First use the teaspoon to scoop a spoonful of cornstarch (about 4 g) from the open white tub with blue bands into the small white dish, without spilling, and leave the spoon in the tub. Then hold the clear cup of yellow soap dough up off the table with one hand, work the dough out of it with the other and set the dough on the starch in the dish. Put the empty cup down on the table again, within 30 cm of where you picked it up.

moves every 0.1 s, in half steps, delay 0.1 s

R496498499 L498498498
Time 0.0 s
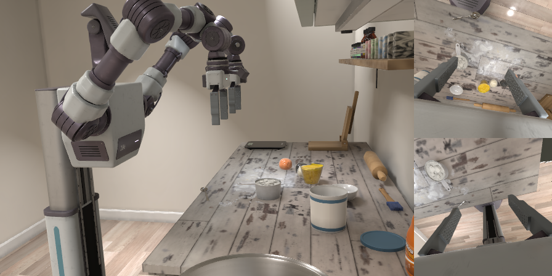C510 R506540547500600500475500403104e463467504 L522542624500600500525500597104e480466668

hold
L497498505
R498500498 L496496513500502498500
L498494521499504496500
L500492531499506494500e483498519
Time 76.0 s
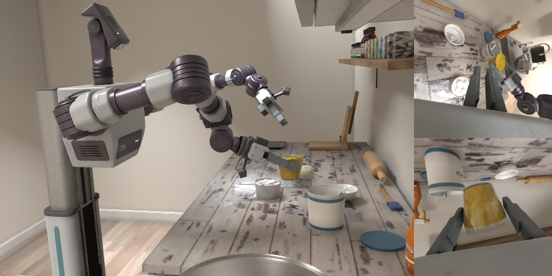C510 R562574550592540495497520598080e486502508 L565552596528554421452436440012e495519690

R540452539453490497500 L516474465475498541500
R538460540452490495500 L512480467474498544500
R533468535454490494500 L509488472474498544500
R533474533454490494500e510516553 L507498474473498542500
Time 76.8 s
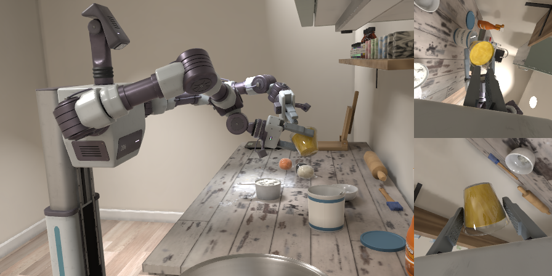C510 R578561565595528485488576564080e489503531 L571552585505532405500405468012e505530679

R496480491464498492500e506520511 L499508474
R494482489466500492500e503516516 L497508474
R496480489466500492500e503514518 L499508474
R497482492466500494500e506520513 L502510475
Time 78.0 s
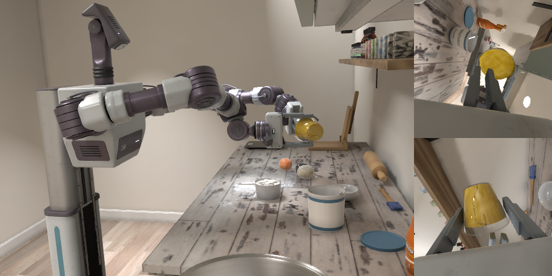C510 R579551562597498475501600495080e492514535 L573558573504531405501405469012e510533671

R494482501466500492500e500510502
R494480501466500494500e503504504
R494480501466500494500e503500506
R492480503464500494500e501496504
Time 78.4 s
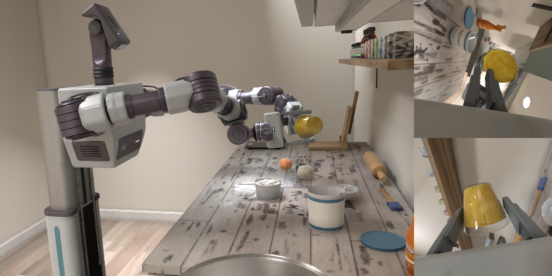C510 R579548563597488477505596471080e492516535 L573558573504531405501405469012e510533671

R491482504466500492500e497496507
R493482505468500494500e499492508
R493486503479500496500
hold
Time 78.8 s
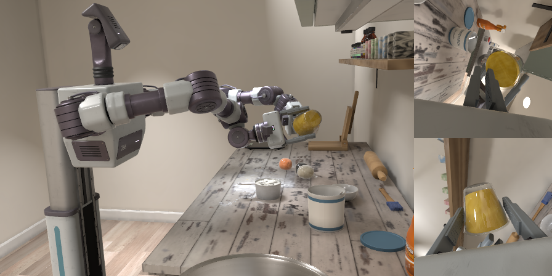C510 R579544564596478481509586449080e492515534 L573558573504531405501405469012e510533671

hold
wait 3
R492498499 L494496499
hold
hold
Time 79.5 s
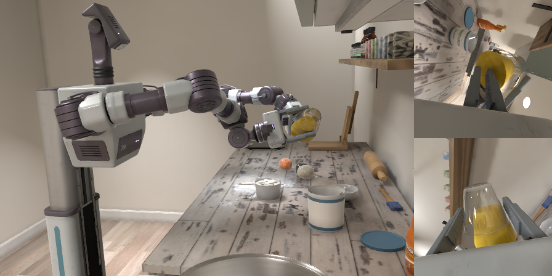C510 R579544564596478481510585448080e492515534 L573557573504531405501405469012e509533671

hold
R495506495517500503500e502504489
R495512493531500504500
R494516491540500507500
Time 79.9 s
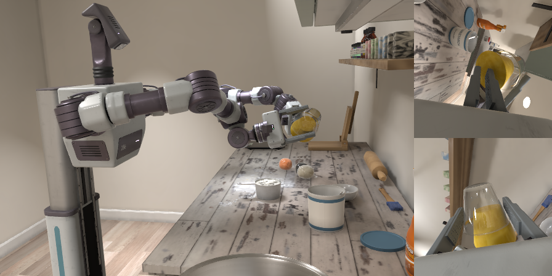C510 R579545564596480480508589454080e492517531 L573558573504531405501405469012e509533671

R495516493540498507500
R495516495540498507500
R495518495542500506500
R493520497542500506500e502518477
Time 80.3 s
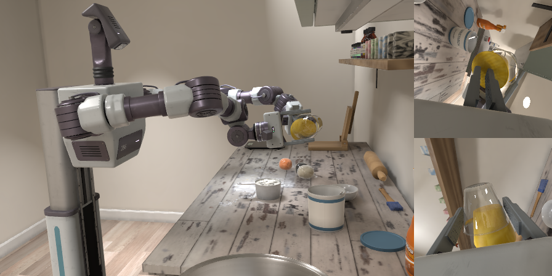C510 R579549562597492476504598481080e493520526 L573557573504531405501405469012e509533671

R493520497540500507500e500518476
R494518499540498507500
R494516499542500506500
R494514503542500506500
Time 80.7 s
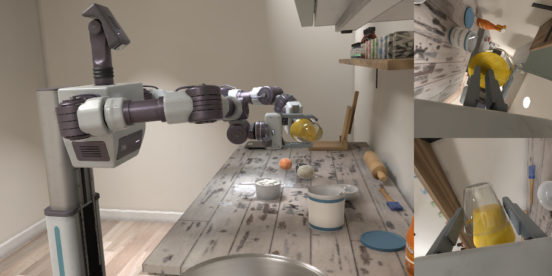C510 R579554562597504476498600509080e493525521 L573557573504531405501405469012e509533671

R494514503538500505500 L494496501
R494508501523498504500 L494490509
L491484516500500500540
R494496499502500500500 L493484518500500500540
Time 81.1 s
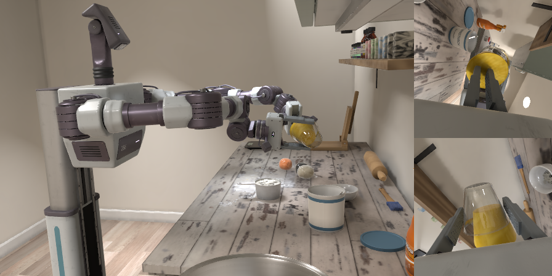C510 R579557563597513477494595530080e493527518 L573557574504531405501405469012e509533672

L494490513500500500540
L496494509500500500540
L497496507500500500540
R495498497 L497494505502500500540
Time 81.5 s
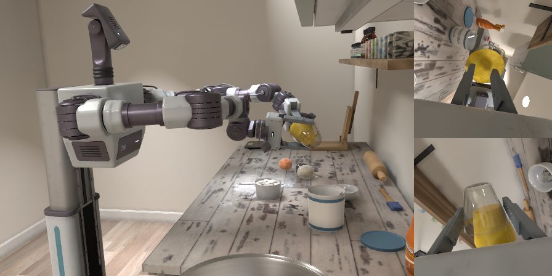C510 R579556563597513478494595531080e493527518 L572555577504530405502405470041e508532674

L496494503502500500540
L496498491500500500539
L500506478
L502508467
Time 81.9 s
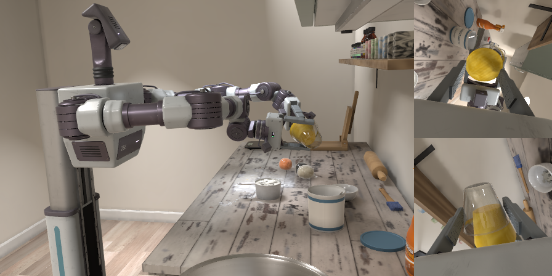C510 R579556563597513478494595531080e492527518 L572555577504531405502405469077e508532673

L502508469
L498504480
L496502491
hold
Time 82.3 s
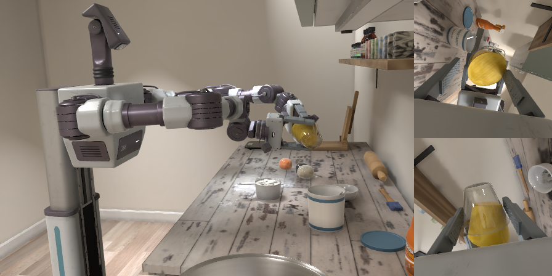C510 R579557562597513478494595531080e493527518 L573556572504531405502405469094e510533670

hold
hold
L497494496504500501503
L497490496508500501500
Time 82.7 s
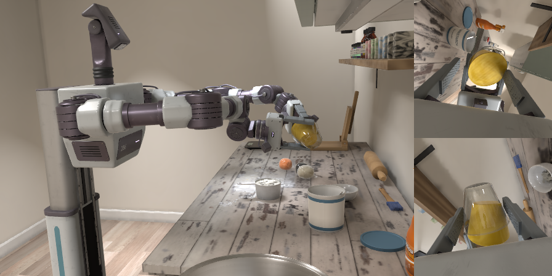C510 R579557563597513478494595531080e492527518 L573556572504531405502405469094e510532670

L499486496510500500500
L499486494510500500500
L498492490
L497498486
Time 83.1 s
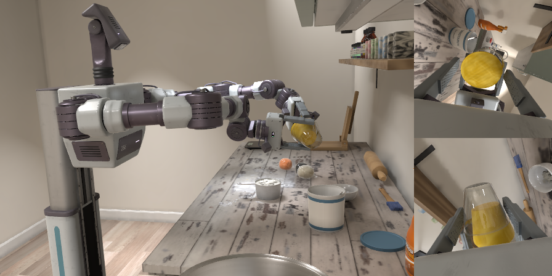C510 R579556563597513478494595531080e492527518 L574554571504536407502407464097e511528668

L498504490502500502500
L497500494
hold
hold
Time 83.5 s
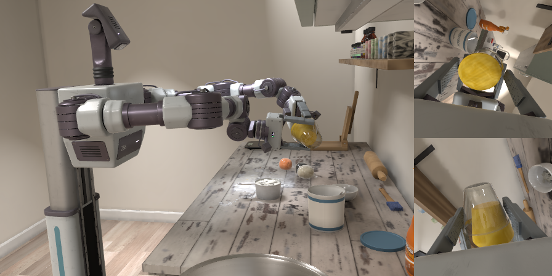C510 R579557563597513478494595531080e493527518 L574555570504538407503407463097e512528666

hold
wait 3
L496500499
hold
hold
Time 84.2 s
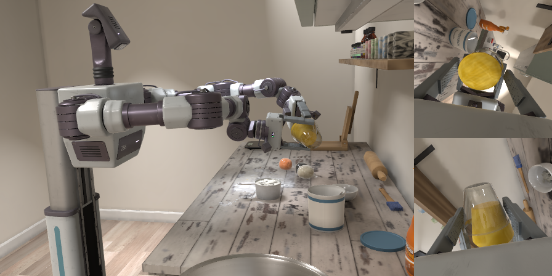C510 R579557563597513478494595531080e493527518 L574555570504538407503407463097e512528666

hold
L498500498500500500460
L498502500
L498504498
L495508497
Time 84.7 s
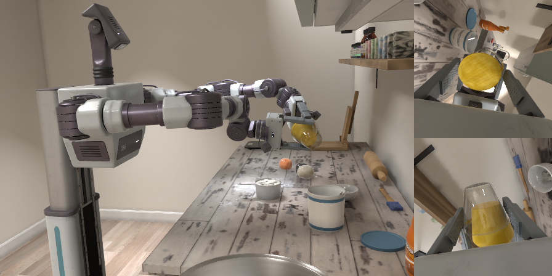C510 R579557563597513478494595530079e493527518 L575555570504537407503407463087e512528666

L495510497502500500500
L494514499
L494514501
hold
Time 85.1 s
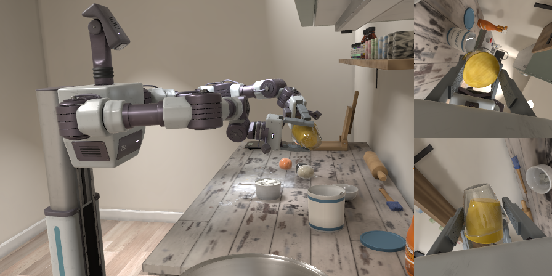C510 R578558563596514478493595529078e493527518 L575554569504536407502407465066e512528666

R496482503506500497506
hold
hold
L491520494504500501504
hold
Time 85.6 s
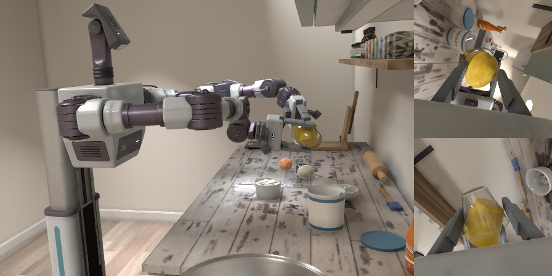C510 R579558562596514477493595529077e493527518 L575553570504535406502406465062e512529667

hold
R496496499500500500500 L496498499500500500500
hold
hold
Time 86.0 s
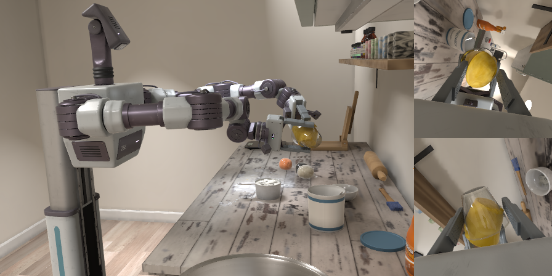C510 R579559562596514477493596528077e493527519 L575553570505534406503406466060e512529667

R494496499
hold
L495500497500500500512
L496500499
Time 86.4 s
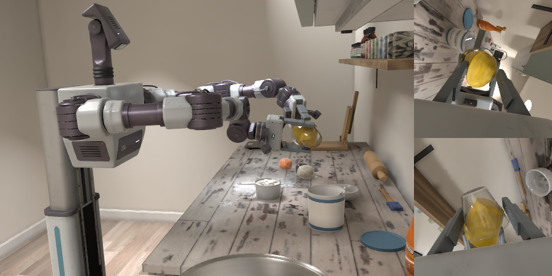C510 R579559562596514477493596528077e493527518 L575553570505535406503406465060e512529667

L494498499500500498521
L494494503
L495494505500500500519
L497494507500500500500
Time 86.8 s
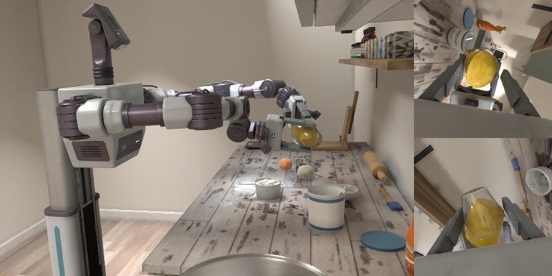C510 R579558562596514477493595529078e493527518 L575553570505535406502406465085e511529667

L497494507
L495494507
hold
hold
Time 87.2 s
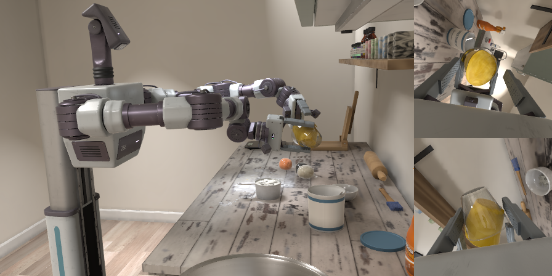C510 R579558562596514477492596529078e493527518 L575553572505535406503406465096e511528668

L496498499
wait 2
R496498499504500499500 L497488519
R494498499508500501500 L499478539500500498490
R494498499510500500500 L501476549501502494500
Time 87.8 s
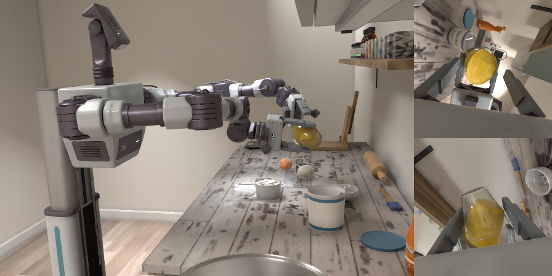C510 R579559562596515478493595530078e492527518 L575551574505535406502406465096e510527670

R494498501510500500500 L499480541501504486500
R494500501510500500500 L500488522500506469500
R494500501511500502500 L499496508500508455500
R494500501511500502500 L498500500500510447500
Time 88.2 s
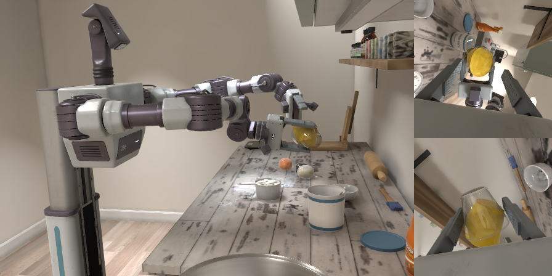C510 R579559563596517479492593537078e492528517 L576548582507534406487407465086e508526674

R494500499511500502500 L495502497500510447500
R494500499510500500500 L495502497500508447500
R494498501510500500492 L497502496500508447500
R496498501510500500500 L497502496502510447500
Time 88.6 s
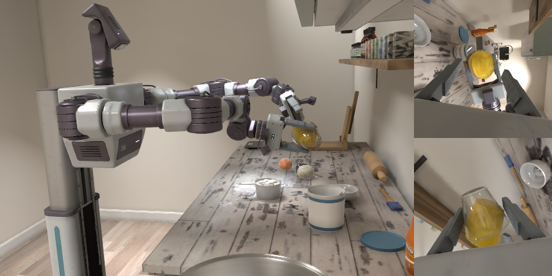C510 R578560563596520480491590543078e492529516 L576549582513531406452419467086e505528678

R496500499511500502500 L495502497502510447500
R496500499509500502504 L495500497500510447500
R494500499509500502500 L495500497500510447500
R494500501510500500500 L497500496500510447500
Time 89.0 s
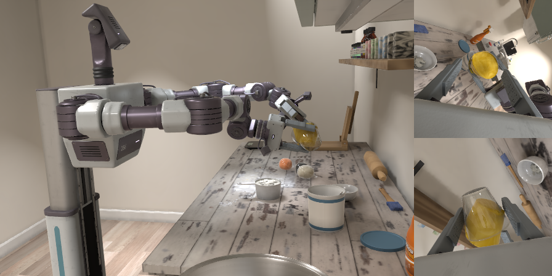C510 R579560563596523481489586549076e492530514 L576550581517526405423443470086e504529681

R494500501510500500500 L495500497501510449500
R494498501510500500500 L495500495501510449500
R494498501510500500500 L495498497501508451500
R496498499 L495500497500506467500
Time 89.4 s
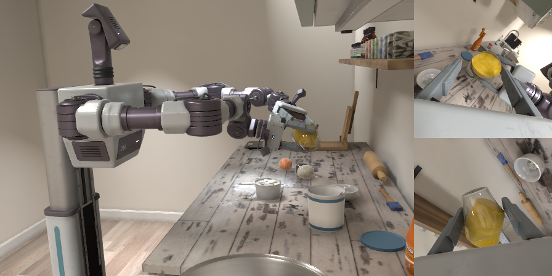C510 R578561563595524483489583554077e492530514 L576550581519521404408470475086e503531682

L496498499499502486500
L496498499
hold
hold
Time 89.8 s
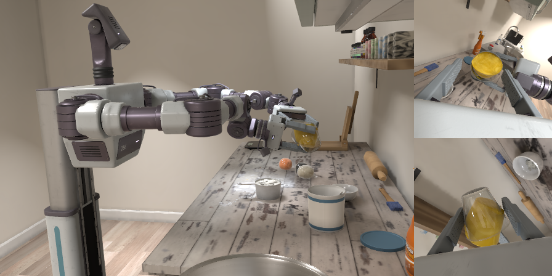C510 R578561563595525483488582556077e492530513 L576550581520518404404485478086e503532682

hold
hold
R496494499
hold
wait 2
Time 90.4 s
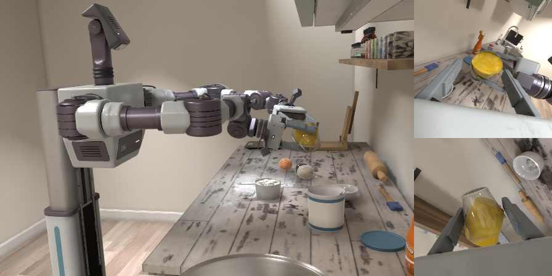C510 R579561563595525483488582556077e492530513 L576550581520518404404484477086e503532682

hold
L495498495502500502500
L492500489
L492500487502498502500
L492502487502498502500
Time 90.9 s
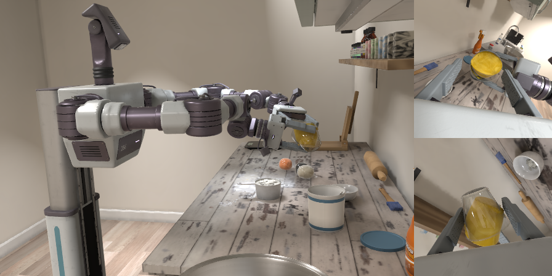C510 R579561563595525483488582556077e492530513 L575551579520520404404483477086e503531682

L492500487505498503500
L492502487
L492502487502500502500
L492502487502500502500
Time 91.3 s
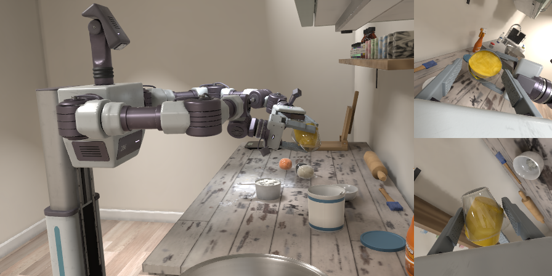C510 R579561563595525483488582556077e492530513 L574552577520522405405482476086e503531681

L494500487502500502500
L494500487502500502500
L494502487502498502500
L494502487
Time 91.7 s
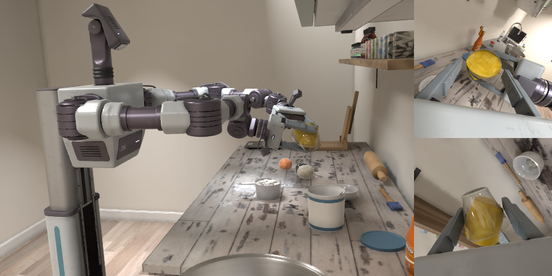C510 R579561563595525483488582556077e492530513 L574552575520524405405481475086e504530680

L496502489
L496502489
L498502488
L497502486
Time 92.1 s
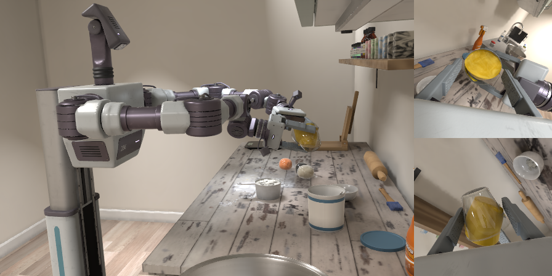C510 R579561563595525483488582556077e492530513 L573553573521524405405481474086e505531679

L497502486
L497504486
L496502491
hold
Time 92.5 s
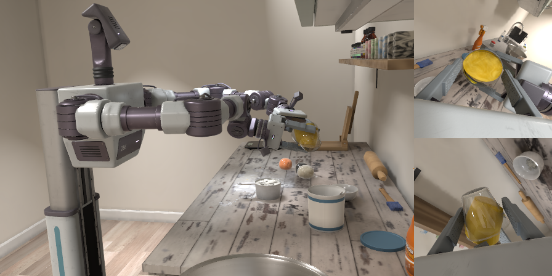C510 R579561563595525483488582556077e492530513 L574554570521524405405481474086e506531678

hold
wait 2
L498498498500500500466
L498500498
hold
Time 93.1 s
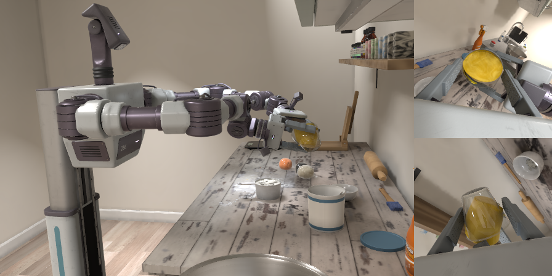C510 R579561563595525483488582556077e492530513 L574554570521524405405481474080e506531678

L497500496
L497500494
L497502494e506496491
L497502494
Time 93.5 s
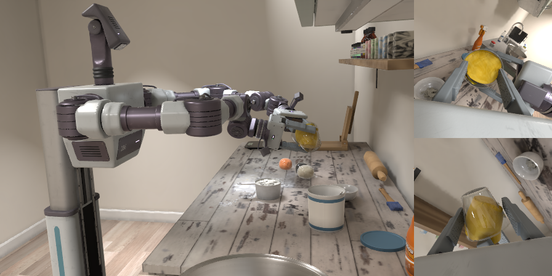C510 R579561563595525483488582556077e492530513 L574554570521524405405481474058e506532677

hold
hold
hold
L494498501
L495496505
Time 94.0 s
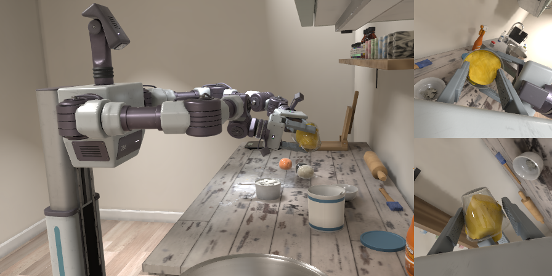C510 R579561563595525483488582556077e492530513 L574555570521524405405481475054e506531677

L495494507
L495492507
R495498497500500500500 L495492507
R495498497 L495492507
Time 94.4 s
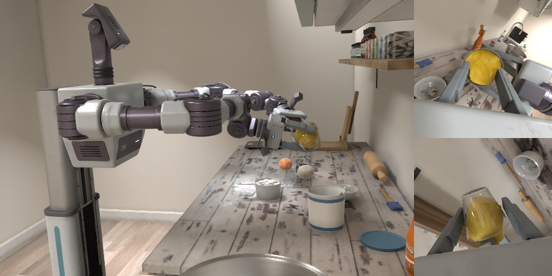C510 R579561564595525484488582556077e492530513 L574554571521524405405481474053e505530678

hold
L496494501
hold
hold
hold
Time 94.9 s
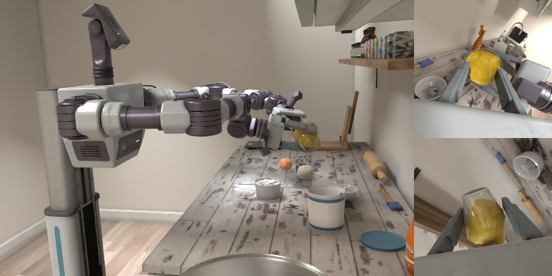C510 R579561563595525484488582556076e492530513 L574554572521524405405481474053e505530679

hold
L494496503
L493496507
L494496511
L494496511
hold
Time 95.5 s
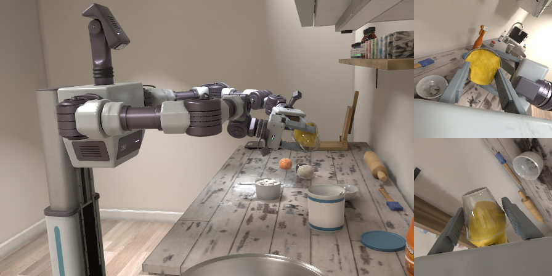C510 R578561563595525484488582556076e492530513 L573553574521524405405481474053e504530680

L496496501502502500511
L496496499
L496498499500500500500
hold
